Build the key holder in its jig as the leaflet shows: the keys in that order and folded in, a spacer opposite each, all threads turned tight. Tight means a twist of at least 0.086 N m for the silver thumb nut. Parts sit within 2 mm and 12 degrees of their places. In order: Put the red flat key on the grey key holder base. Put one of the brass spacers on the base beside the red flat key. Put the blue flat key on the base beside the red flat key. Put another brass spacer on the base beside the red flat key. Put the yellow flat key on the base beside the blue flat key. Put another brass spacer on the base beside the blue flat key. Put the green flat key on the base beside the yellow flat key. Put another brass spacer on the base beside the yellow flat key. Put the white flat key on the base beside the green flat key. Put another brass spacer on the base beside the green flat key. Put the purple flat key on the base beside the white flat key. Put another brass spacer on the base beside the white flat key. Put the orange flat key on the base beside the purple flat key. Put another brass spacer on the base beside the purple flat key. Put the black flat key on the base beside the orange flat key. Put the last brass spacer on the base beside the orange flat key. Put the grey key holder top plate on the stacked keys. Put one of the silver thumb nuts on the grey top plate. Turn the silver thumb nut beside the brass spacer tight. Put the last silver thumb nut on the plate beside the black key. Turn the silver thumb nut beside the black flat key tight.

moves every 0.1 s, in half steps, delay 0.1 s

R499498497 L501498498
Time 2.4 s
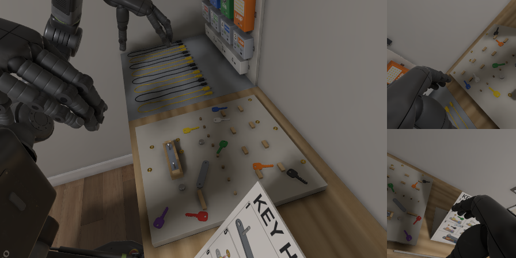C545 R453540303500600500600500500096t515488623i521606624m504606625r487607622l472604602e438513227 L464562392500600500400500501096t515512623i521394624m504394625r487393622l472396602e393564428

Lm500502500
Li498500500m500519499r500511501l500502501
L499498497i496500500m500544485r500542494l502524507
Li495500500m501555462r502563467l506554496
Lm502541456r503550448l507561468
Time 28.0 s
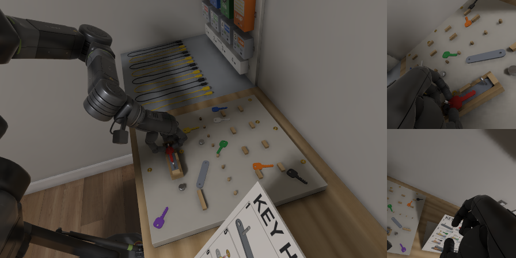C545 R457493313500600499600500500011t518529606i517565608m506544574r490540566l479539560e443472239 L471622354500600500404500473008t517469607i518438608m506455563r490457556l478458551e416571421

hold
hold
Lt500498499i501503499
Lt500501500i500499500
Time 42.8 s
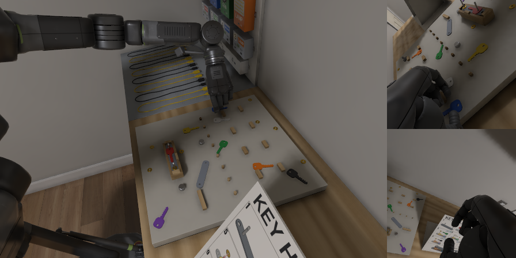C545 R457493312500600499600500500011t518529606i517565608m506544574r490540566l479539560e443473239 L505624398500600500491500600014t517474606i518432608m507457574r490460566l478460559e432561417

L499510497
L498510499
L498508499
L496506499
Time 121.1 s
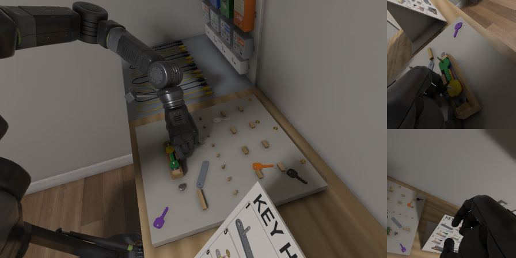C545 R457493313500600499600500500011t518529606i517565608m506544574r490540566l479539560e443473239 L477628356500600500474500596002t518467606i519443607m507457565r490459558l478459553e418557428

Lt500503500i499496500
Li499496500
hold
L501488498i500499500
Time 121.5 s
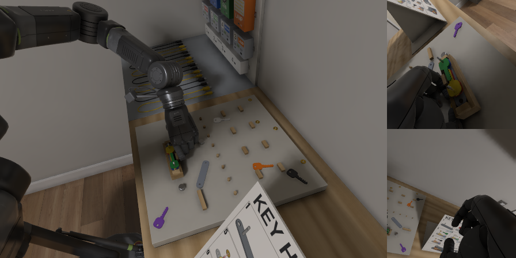C545 R457492312500600499600500500011t518529606i517565608m506544574r490540566l479539560e443473239 L477628356500600500474500596007t517470606i518439607m507457566r490460558l478459553e418557428

L500466500
L500456500i500499500m500500503r500500502l500500502
L498468499m500500505
L497488497502500501500m500500506r500499504
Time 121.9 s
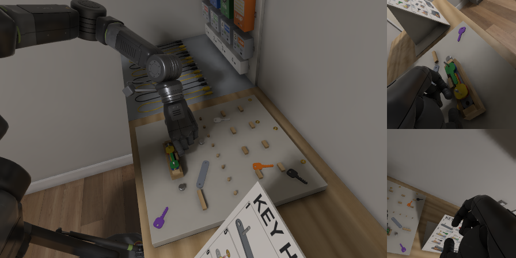C545 R457492312500600499600500500011t518529606i517565608m506544574r490540566l479539560e443473239 L478622356500600500474500596007t517470606i518438607m507457568r490460560l478459554e417554429

Lm500500505r500500504l500500502
hold
L500496500m499500502l501502503
L502480501500498500500r500500502l501502503
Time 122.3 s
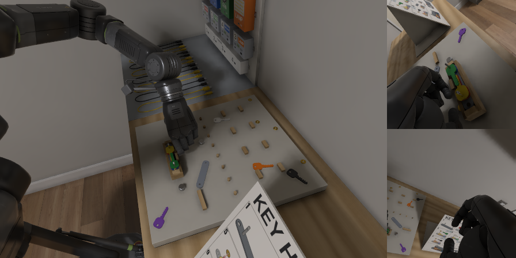C545 R457493312500600499600500500011t518529606i517565608m506544574r490540566l479539560e443473239 L477622356500600501474500596007t517470606i518437607m507457573r490460563l478460556e417554428

L508460503l501501503
L530440510500492500500r500500502
L559432520500486500500
L590448533500476500500
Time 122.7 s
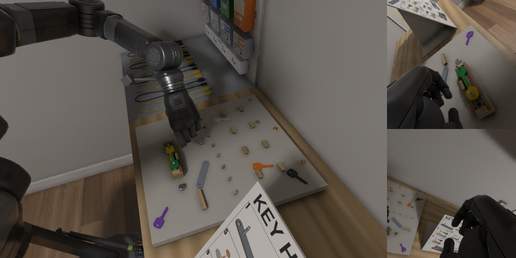C545 R457492312500600499600500500011t518529606i517565608m506544574r490540566l479539560e443473239 L483612359500600500469500595007t517470606i518437607m506457574r491460566l479461559e418552429

L611474541500472500500
L623494547500468500500e553506470
L625498548500468500500
L625498548501468498500
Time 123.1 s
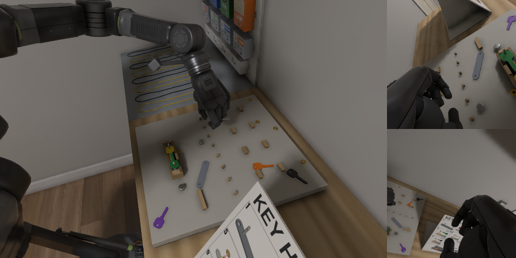C545 R457493313500600499600500500011t518529606i517565608m506544574r490540566l479539560e443473239 L506609367499600500451500587007t517470606i518437607m506457574r490460566l479461559e428552423

L623502547503468499500
L618524545503470499500
L610548542501470498500
L584562533501478498500
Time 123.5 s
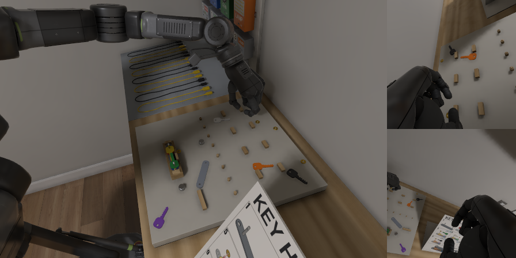C545 R457493312500600499600500500011t518529606i517565608m506544574r490540566l479539560e443473239 L529614376499600499434500575007t517470606i518437607m506457574r490460566l479461559e441556412

L558556522503484497500
L528536512503492497500
L509516503
hold
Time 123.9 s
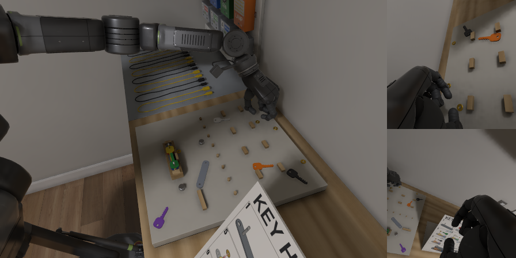C545 R457493312500600499600500500011t518529606i517565608m506544574r490540566l479539560e442472239 L537622380500600500429500570007t517470606i518437607m506457574r490460566l479461559e446559404

hold
L496498499
hold
hold
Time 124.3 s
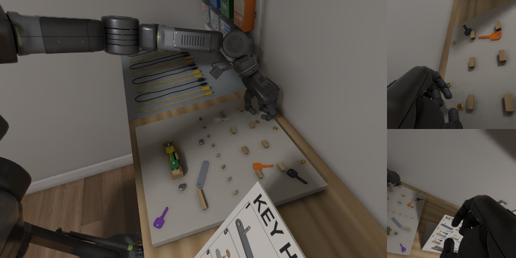C545 R457493313500600499600500500011t518529606i517565608m506544574r490540566l479539560e442472239 L537622380500600500429500570007t517470606i518437607m506457574r490460566l479461559e446559404

L499500497
L499504497
L497508497
L496510499
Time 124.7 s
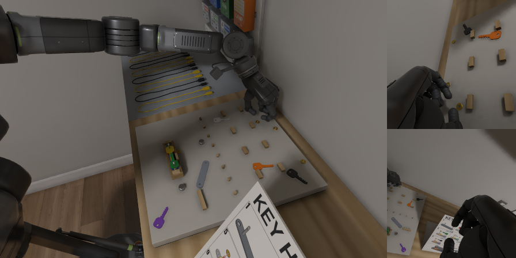C545 R457493312500600499600500500011t518529606i517565608m506544574r490540566l479539560e442473239 L537623380500600500429500570007t517470606i518437607m506457574r490460566l479461559e446560404

L498510499
L499508497
L499508497
L499508497500500500500
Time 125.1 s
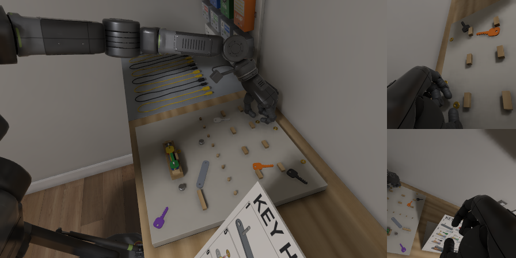C545 R457493312500600499600500500011t518529606i517565608m506544574r490540566l479539560e442473239 L537625380500600500429500570007t517470606i518437607m506457574r490460566l479461559e446561403

L498510499
L499508497
L498508499
L499504497
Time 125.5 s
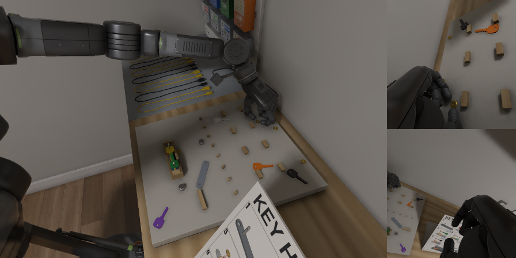C545 R457493312500600499600500500011t518529606i517565608m506544574r490540566l479539560e442473239 L537627380500600500429500570007t517470606i518437607m506457574r490460566l479461559e446562402

L496502499
Li500499501
L499496497t500499500
L499496497
Li499500501
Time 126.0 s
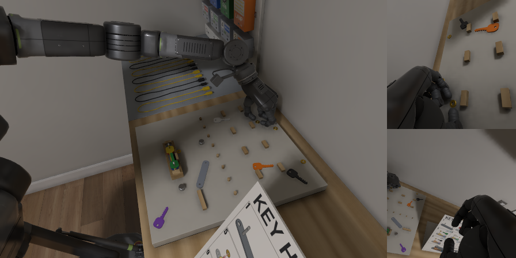C545 R457493313500600499600500500011t518529606i517565608m506544574r490540566l479539560e442473239 L537628380500600500429500570007t518469606i518437608m506457574r490460566l479461559e447562401

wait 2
Li499499501
Lt500498500i500502500
L496498499t500495500i501505500
hold
Li501505500
Li500505500
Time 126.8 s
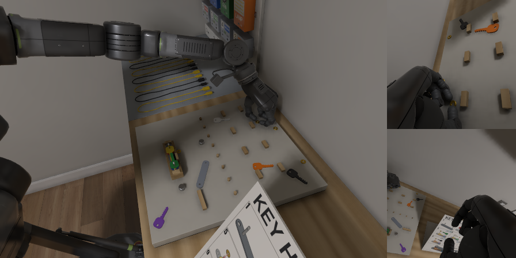C545 R457493312500600499600500500011t518529606i517565608m506544574r490540566l479539560e442473239 L537628380500600500429500570001t518465606i518441608m506457574r490460566l479461559e446562402

Lt500503500i500501500
L498500499t500500498i500503498r500500499l500500499
Lt501497498i501504497m500500497r500500497l500500497
Lt501494497i501507497
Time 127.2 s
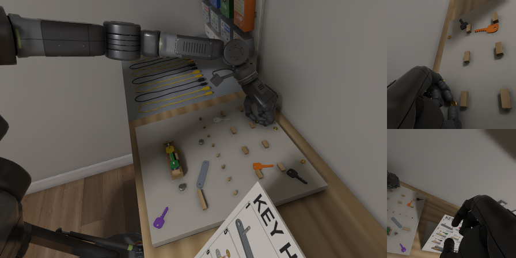C545 R457493312500600499600500500011t518529606i517565608m506544574r490540566l479539560e442473239 L537628380500600500429500570001t517466606i519443607m506457574r491460565l479461559e447562402

Lm501500497r500500497l501500497
Lm501500497r499500497l501499498
Li501506497m500500497l501499498
Lm500500497r500500497l500500498
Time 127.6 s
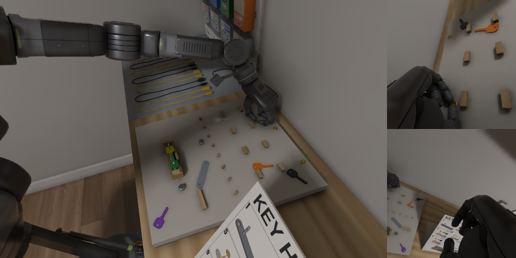C545 R457493312500600499600500500011t518529606i517565608m506544574r490540566l479539560e442473239 L537628380500600500429500570001t518466606i518443608m507457570r490460562l479461556e447562402

Lm500500497l500500498
Lm500500497r500499497l500500498
hold
Lm500499498r500499498l500499498
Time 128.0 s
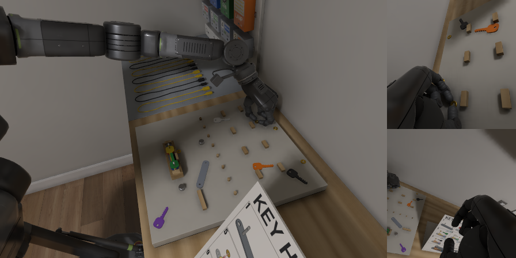C545 R457493312500600499600500500011t518529606i517565608m506544574r490540566l479539560e442473239 L537628380500600500429500570001t518466606i518443608m507457565r490459558l479460553e447562402

hold
L498488499
L498470499m500499498r499499499l500499499
L493446495
L478426490500498500500
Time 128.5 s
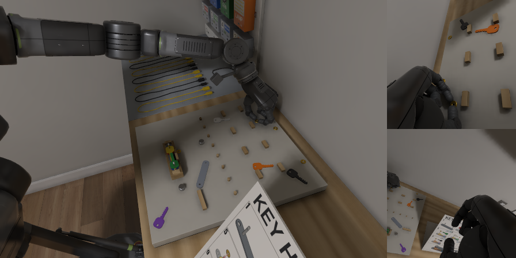C545 R457493313500600499600500500011t518529606i517565608m506544574r490540566l479539560e442473239 L537625380500600500429500570001t518466606i518443608m507455563r490458557l478459551e446560404

L454426480500494500500
L424448469500488500500
L397478460500486500500
L383494453500484500500e421480570
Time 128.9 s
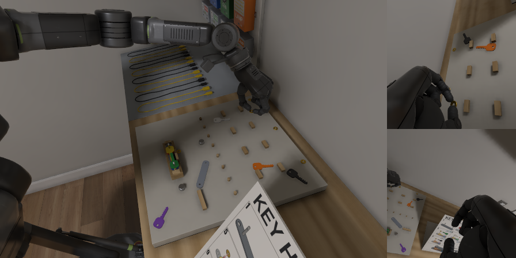C545 R457493312500600500600500500011t518529606i517565608m506544574r490540566l479539560e442472239 L527614376500600501425499566001t518466606i518443608m507455562r490458556l478458551e435556417

L376496449497484501500
L375496446497482501500
L375498446497482501500
L376496449500482500500
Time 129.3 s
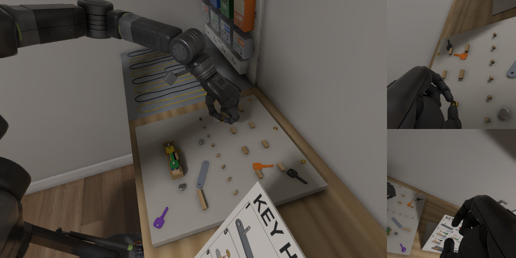C545 R457493313500600499600500500011t518529606i517565608m506544574r490540566l479539560e443472239 L506613368500600501419500559001t518466606i518443608m507455562r490458556l478458551e424553426

L380496450499484502500
L383496453499484502500
L400498459499486502500
L428498469500490500500
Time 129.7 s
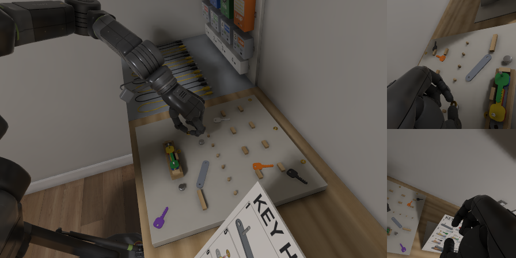C545 R457492312500600500600500500011t518529606i517565608m506544574r490540566l479539560e443472239 L481613358500600500412500548001t518466606i518443608m507455562r490458556l478458551e411552432

L459498479500494500500
L482498490
hold
L500498500499500502500
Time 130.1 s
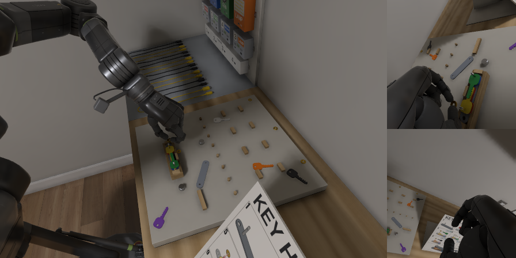C545 R457492312500600499600500500011t518529606i517565608m506544574r490540566l479539560e443472239 L473613355500600500411500545001t518466606i518443608m507455562r490458556l478458551e410552432

hold
hold
L499500497
L497502497
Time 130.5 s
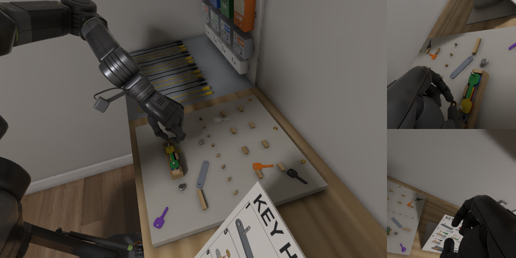C545 R457492313500600499600500500011t518529606i517565608m506544574r490540566l479539560e443472239 L473613355500600500411500545001t518466606i518443608m507455562r490458556l478458551e410552432

L491504495
L489504496
L492508497
L496510499
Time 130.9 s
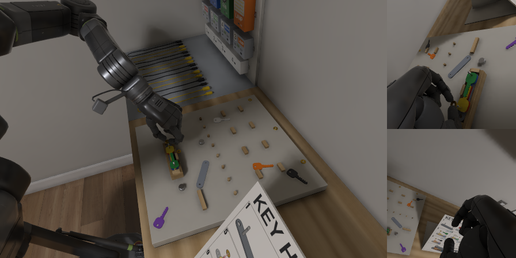C545 R457492312500600499600500500011t518529606i517565608m506544574r490540566l479539560e443472239 L471614355500600500411500545001t518466606i518443608m507455562r490458556l478458551e409552432

L499508497
L501504498
L503504497504500508500
L501504496508500513500
